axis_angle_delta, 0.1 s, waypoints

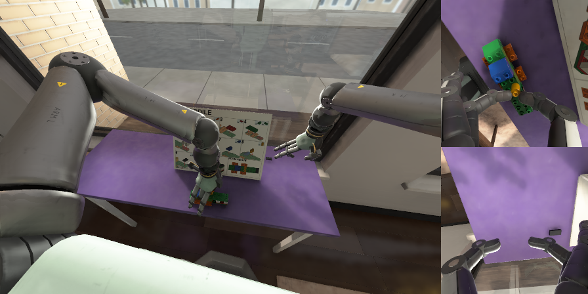R 612 -240 85, -1 0 -100, 0 100 0, 43, tips 0 -31 129, 23 102 129, 0 29 130, -23 102 129. L 384 111 55, -2 -1 -100, 89 -45 -1, 9, tips 0 16 129, 23 -89 139, 0 -12 131, -23 -90 139. Base. Camera 133 17 609, 66 15 -74, 21 -98 0

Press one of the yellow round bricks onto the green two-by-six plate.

right position: 0.0 0.1 0.1; gripper: 4.2; thumb: 0.0 0.0 0.0; index: 0.0 0.0 0.0; middle: 0.0 0.0 0.0; ring: 0.0 0.0 0.0
left position: 0.0 0.0 -0.6; rotation: -0.29 -0.21 -0.93 0.7; gripper: 0.0; thumb: 0.0 -0.8 -0.4; index: 0.0 0.9 0.5; middle: 0.0 1.1 -0.6; ring: 0.0 1.1 0.6
base: 0.0 0.0 0.0
